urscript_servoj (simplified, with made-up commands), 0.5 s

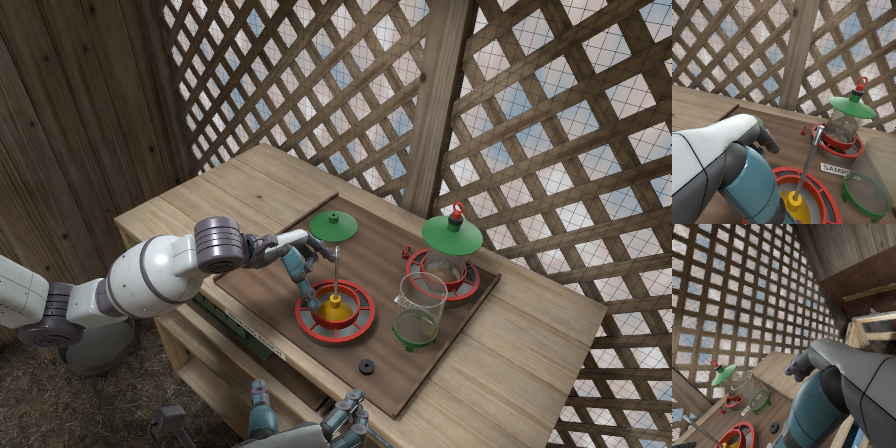R joints 61 58 -74 131 3 -47 141, 604 -46 226, 33 82 -47, 93 -37 0, 119, tips 21 -14 152, 30 130 154, 6 130 155. L joints 20 17 -8 119 -8 -82 86, 692 267 127, 56 -31 -77, -47 -88 1, 85, tips 21 14 152, 22 -129 153, 9 -55 93. Torso joints 554. Base. Camera 554 -372 823, 19 74 -64, 97 -24 2
right: servoj([1.0576, 1.0089, -1.2946, 2.2852, 0.0470, -0.8166, 2.4633])
right: rq_move(0)
right: set_thumb([0.021, -0.014, 0.152])
right: set_index([0.030, 0.130, 0.154])
right: set_middle([0.006, 0.130, 0.155])
left: servoj([0.3566, 0.2934, -0.1382, 2.0706, -0.1466, -1.4247, 1.5093])
left: rq_move(72)
left: set_thumb([0.021, 0.014, 0.152])
left: set_index([0.022, -0.129, 0.153])
left: set_middle([0.009, -0.055, 0.093])
set_torso([0.554])
set_base([0.000, 0.000, 0.0000])

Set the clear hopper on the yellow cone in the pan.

right: servoj([1.0589, 1.0093, -1.2944, 2.2857, 0.0483, -0.8173, 2.4625])
left: servoj([0.5826, 0.2916, -0.1404, 2.0280, -0.0548, -1.5703, 1.4189])
left: rq_move(71)
left: set_thumb([0.022, 0.014, 0.152])
set_base([0.000, 0.000, 0.0003])
